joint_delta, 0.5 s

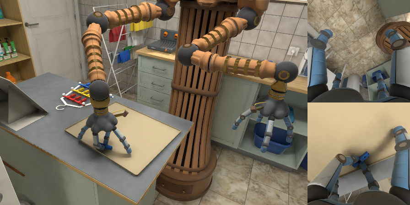R joints 36 86 -117 73 95 -63 36, 786 -287 24, 0 0 -100, 100 1 0, 8, tips 0 -13 178, 127 0 171, 0 14 178, -127 0 171. L joints -41 71 92 117 -72 -97 16, 580 377 150, 0 0 -100, 0 -100 0, 195, tips 0 110 179, 110 0 179, 0 -110 179, -110 0 179. Torso joints 455. Base. Camera 1440 141 704, -83 -25 -50, -32 94 6

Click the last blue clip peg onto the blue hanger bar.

R557544503601496496484492t500515491i489500506m501479487r511500505 L499500500501500500500500 B500500500
